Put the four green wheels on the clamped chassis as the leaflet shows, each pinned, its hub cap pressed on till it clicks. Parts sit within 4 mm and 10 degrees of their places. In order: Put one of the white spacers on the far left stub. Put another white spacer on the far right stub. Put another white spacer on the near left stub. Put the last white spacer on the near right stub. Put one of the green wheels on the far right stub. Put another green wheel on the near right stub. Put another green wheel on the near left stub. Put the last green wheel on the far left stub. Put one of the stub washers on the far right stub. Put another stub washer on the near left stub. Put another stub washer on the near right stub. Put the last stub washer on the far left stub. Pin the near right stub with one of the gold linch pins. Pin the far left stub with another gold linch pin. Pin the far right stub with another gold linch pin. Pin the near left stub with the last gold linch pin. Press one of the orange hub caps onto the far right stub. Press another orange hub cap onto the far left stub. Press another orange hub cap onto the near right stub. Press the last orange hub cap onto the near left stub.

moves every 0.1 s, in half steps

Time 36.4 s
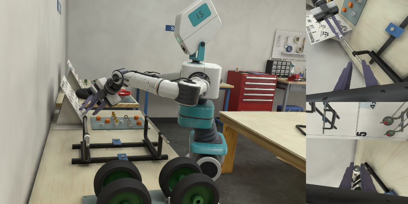C513 R411598610467545417562577517021e501558697 L434582560446571546565569469031e536540493

R509498480
R513498469
R514496467e499490497
R513498470
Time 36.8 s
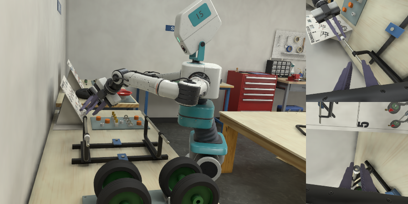C513 R413598604467545417562577517021e501558696 L434582560446571546565569469031e536540493

R507500479
R505502480
R506500477
R510500465
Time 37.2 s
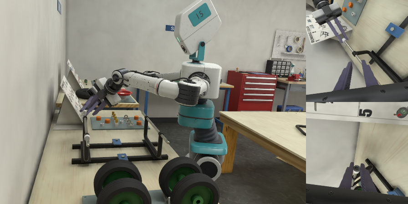C513 R414598600467545417562577517021e500557694 L434582560446571546565569469031e536540493

R514500450
R517500440
R518500438
R514498448e500490470
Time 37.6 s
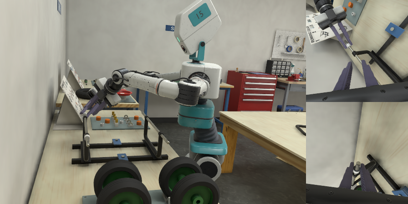C513 R418598587467545417562577517021e500557687 L434582560446571546565569469031e536540493

R509500463500502500500e498490476
R507500475e499494485
R505500479
R503500484
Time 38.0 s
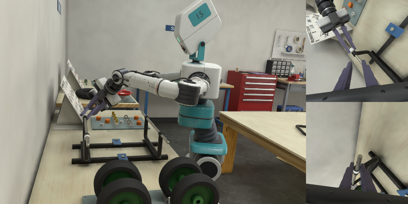C513 R420598580466545418562577517021e500556683 L434582560446571546565569469031e536540493

hold
hold
hold
R501500496500500500510
hold
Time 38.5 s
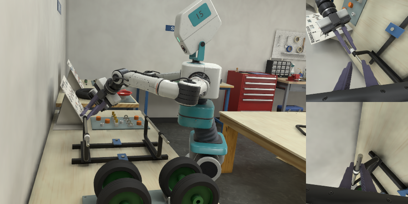C513 R420598580466546418562577517022e500555683 L434582560446571546565569469031e536540493

hold
hold
R503496510
R509488522
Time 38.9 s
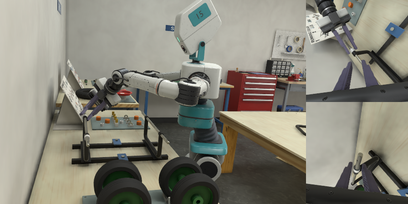C513 R420597580466546418562577517031e500555683 L434582560446571546565569469031e536540493

R517478542 L499502508
R525470562499498502500 L496506524497504501500
R530466578501496503500e507466594 L494512547494506504500
R534468589501494503500e515464596 L492518569494508506500
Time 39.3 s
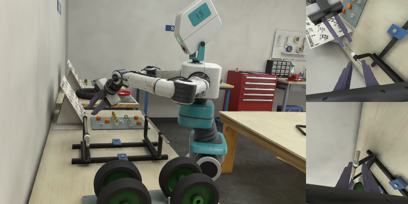C513 R426590595466545418560578518031e500549701 L433584568446571546563570466031e533539494

R539470592503494503500e526472600 L492520584493512508500e450480523
R541476595503494503500e534482597 L490524594490516509500
R541476595504492506500e542486591 L488522600485518512500
R541478595506492506500e544488586 L490526600483522513500
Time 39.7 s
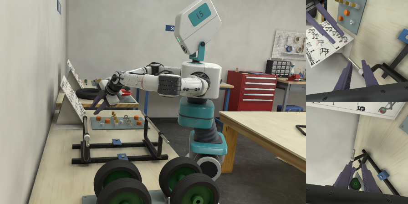C513 R434586613467546418557579522031e507544722 L431588586447571546554570454031e519535501

R541480595507492509500e550490581 L488524600481528517500
R543482594509492512500e556488577 L489524598478532520500
R543482594511494512500e559490572 L491524599477536524500
R543484594512496515500e565488568 L489524598474540525500
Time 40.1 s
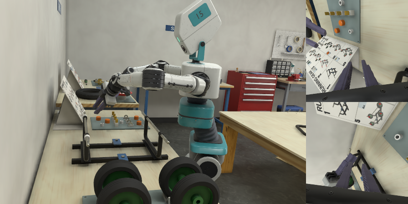C513 R443581634467549419550582529031e520541740 L429594608448571547530567432031e504533514

R545482594512496515500e574486566 L489526598471544528500
R547482595512498515500e582486563 L488524600468546531500
R548480593512498515500 L490524600468548531500
R548482591512498513500 L491524599468548531500
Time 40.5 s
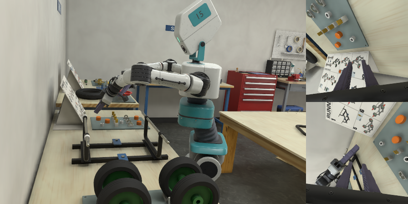C513 R455577657461552424538584538031e538538753 L426600633449571549484547413031e491531532

R549480589511500510500 L489524598470548530500
R551480590508500507500 L489524598473546529500
R548480585506500506500e587502529 L489524598475540527500e475498600
R545482577505500504500 L487524597478536526500
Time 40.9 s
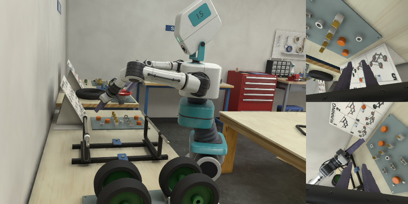C513 R466572676457553427533584542031e558539762 L424606655451571551447522418031e484531553

R537484564503498503500 L487524597479532522500
R526490545504498501500 L487526597483526517500
R516496527 L486524593488520515500
R507498511 L490522583492516512500
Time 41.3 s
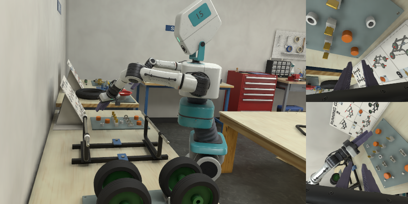C513 R471571684456554428532584544031e568540763 L422611674452571551432506427031e483535576

R499500502500500500500 L491516569495510509500
R498500499 L492510548496506505500
L493506525
L495502509
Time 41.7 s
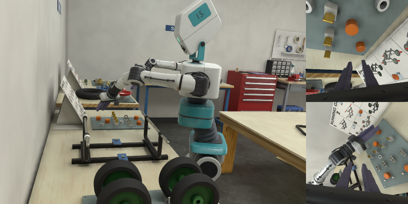C513 R471570684456554428532584544031e568540764 L420614686452571552427501431031e485540587

hold
hold
hold
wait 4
B497500505
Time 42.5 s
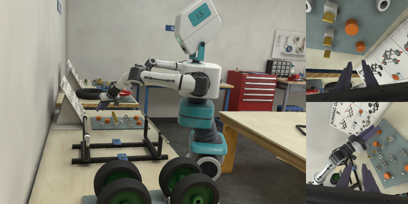C513 R471570684456554428532584544031e568540764 L420614685452571552428501431031e485541588

B488500519
L499498497 B476499537
L502496494 B468499550
R503498497 B465498554
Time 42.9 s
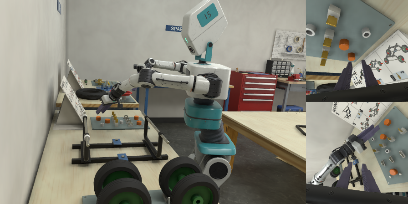C513 R474570672464554424528584547031e564540761 L424614668447571547435501424031e498541577

R499500497 L500500500 B468499549
B477499536
R499500502 B489500517
R497502505 L498504503
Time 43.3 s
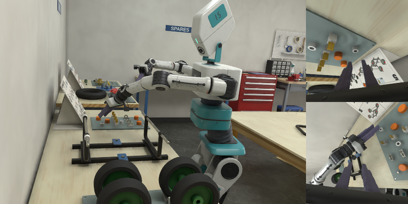C513 R480570659472554421522584550031e559540757 L431613649442570541444501417031e514540567

hold
hold
L500498500
hold
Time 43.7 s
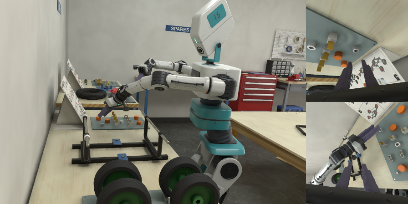C513 R480570660472554421523584550031e559540757 L430614650442571541443501418031e513541568

hold
L498520499
L499538497
L499550497
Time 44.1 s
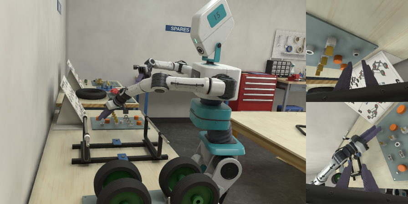C513 R480570660472554421523584550031e559540757 L430618650442571541443501418031e514543568

L499550497
L500540500
L500524500
hold
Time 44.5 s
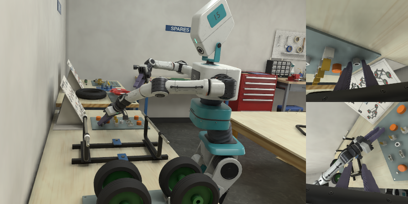C513 R480570660472554421523584550031e559540757 L430627650442571541443501418031e514549570

L500502500
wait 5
L499500502
hold
hold
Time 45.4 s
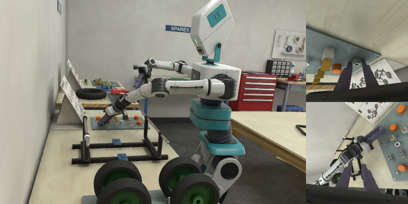C513 R480570660472554421523584550031e559540757 L430627650442571541443501418031e514549570

hold
L500500500500500500469
hold
hold
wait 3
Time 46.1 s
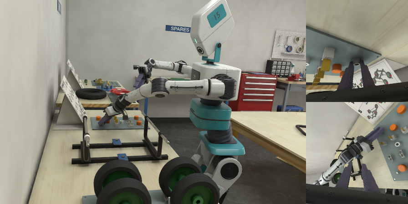C513 R480570660472554421523584550031e559540757 L430627650442571541443501418021e514550570

L500492500
L500476500
L504470493501498498500
L512474484502496497500
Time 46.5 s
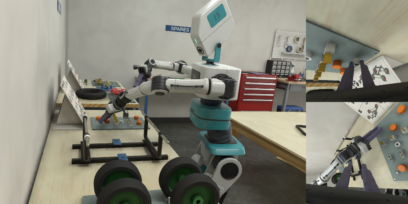C513 R480570660472554421522584550031e559540757 L431622649442571540444502417021e514547568

Re498500499 L524478465506494494500e498464454
L533476443509490489500
L541472424513486487500
L546470413515484483500
